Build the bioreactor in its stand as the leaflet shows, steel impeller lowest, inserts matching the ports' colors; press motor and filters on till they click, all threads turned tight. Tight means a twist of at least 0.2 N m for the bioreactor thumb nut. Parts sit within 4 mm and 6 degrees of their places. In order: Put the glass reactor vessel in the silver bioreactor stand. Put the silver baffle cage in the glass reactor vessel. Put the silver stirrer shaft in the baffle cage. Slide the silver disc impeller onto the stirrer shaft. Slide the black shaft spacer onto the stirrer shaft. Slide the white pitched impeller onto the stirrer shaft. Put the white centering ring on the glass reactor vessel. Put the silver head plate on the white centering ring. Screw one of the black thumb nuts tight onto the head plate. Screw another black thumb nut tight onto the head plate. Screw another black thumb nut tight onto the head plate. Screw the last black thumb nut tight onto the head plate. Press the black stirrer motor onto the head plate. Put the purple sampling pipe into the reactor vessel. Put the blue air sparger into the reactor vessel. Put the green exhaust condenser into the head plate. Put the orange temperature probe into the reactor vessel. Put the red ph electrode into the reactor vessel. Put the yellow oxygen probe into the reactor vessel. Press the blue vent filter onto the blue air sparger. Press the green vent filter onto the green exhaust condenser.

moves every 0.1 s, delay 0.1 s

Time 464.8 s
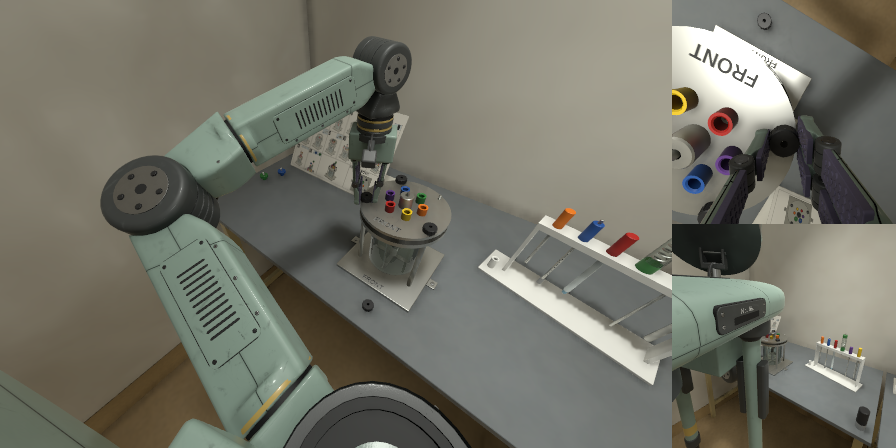C544 R518585362500600500404500528025e450550310 E522545

R500501500500514500500
hold
hold
hold
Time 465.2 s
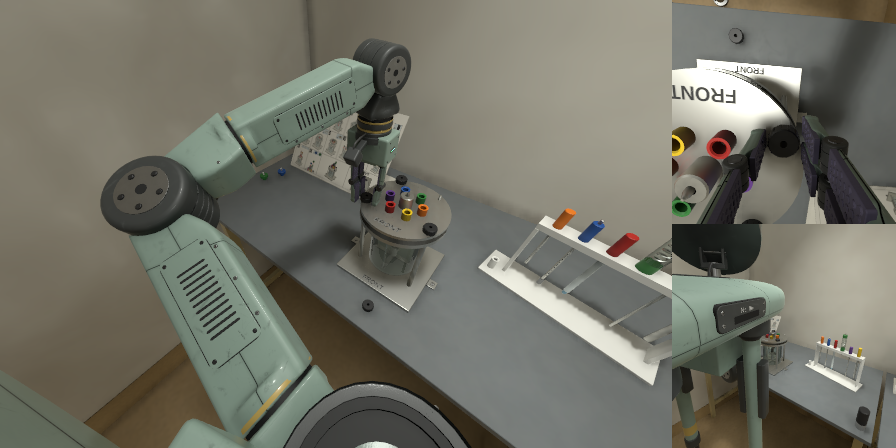C544 R518585363500600500417500556033e450550310 E522545

hold
R500500500500477500500e500489495
R500500500500454500500
R500499500500445500500
R500499500500444500500
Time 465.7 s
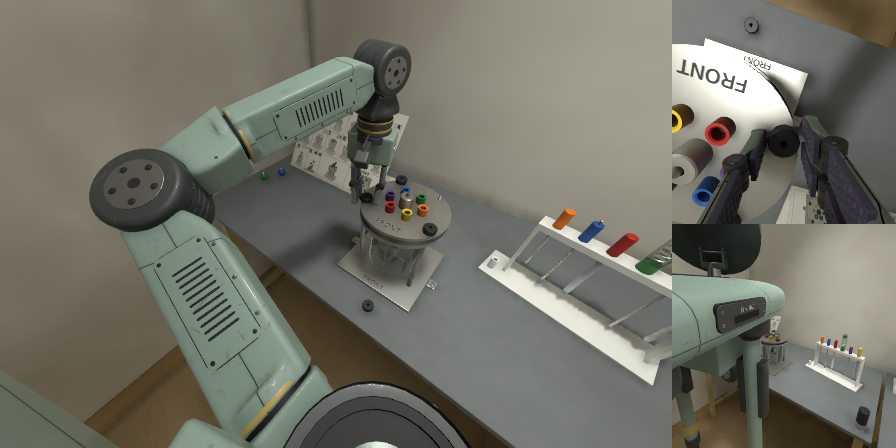C544 R518585363500600500403500526033e450546308 E522545

R500500500500444500500
R500500500500444500500e501493496
R500500500500444500500e500498498
R500500500500445500500e499501500
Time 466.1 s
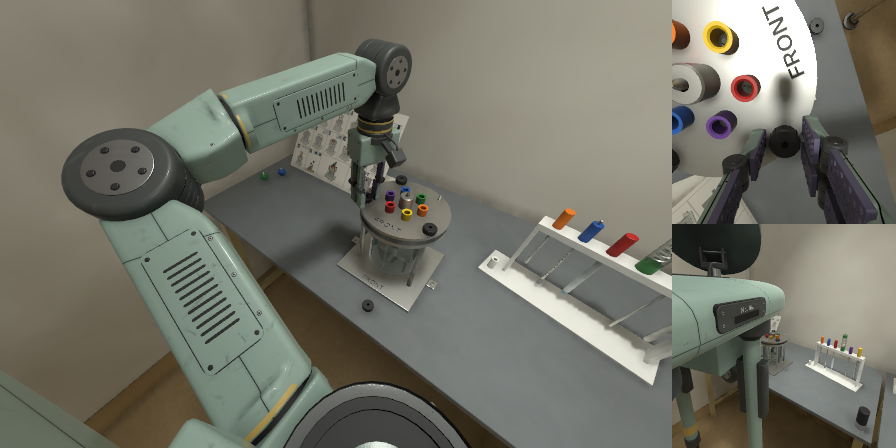C544 R518585363500600500417500445033e451540305 E522545

R500500500500444500500e499504502
R500500500500444500500e499502501
R500500500500444500500e499501500
R500500500500444500500e500499499
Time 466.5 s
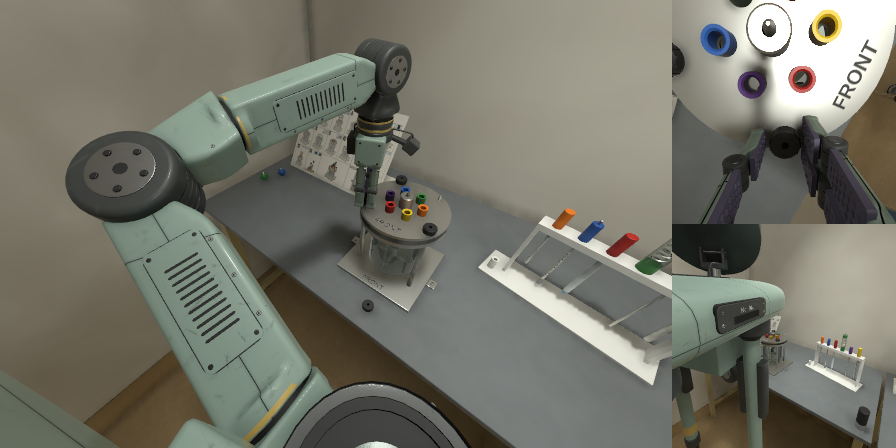C544 R519585363500600500484500401033e451540305 E522545

R500500500500444500500e500500500
R500500500500444500500e500499499
R500500500500445500500e500500500
R500500500500445500500e500499499
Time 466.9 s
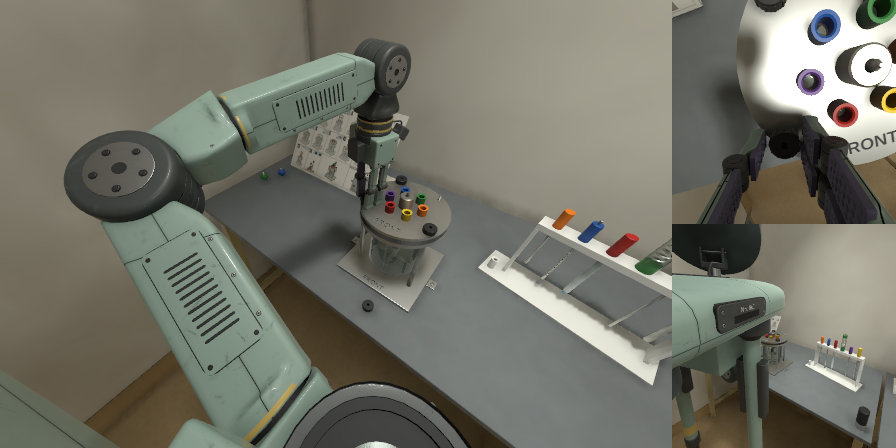C544 R519585363500600500563500423033e451540305 E522545

R500500500500444500500e499503501
R500500500500444500500e500500500
R500500500500445500500e500502501
R500500500500444500500e501497499
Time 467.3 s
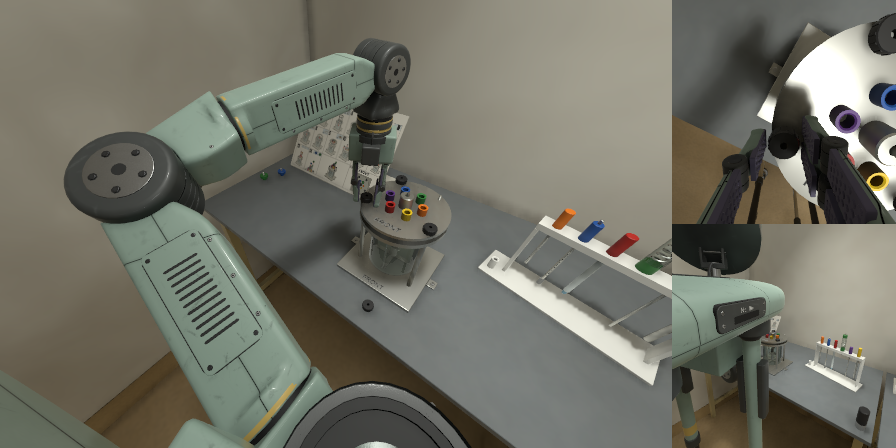C544 R519585363500600500600500495033e450540305 E522545

R500501500500444500500e500501501
R500500500500445500500e501498500
R501500500500444500500e501501501
R500500500500445500500e501497499
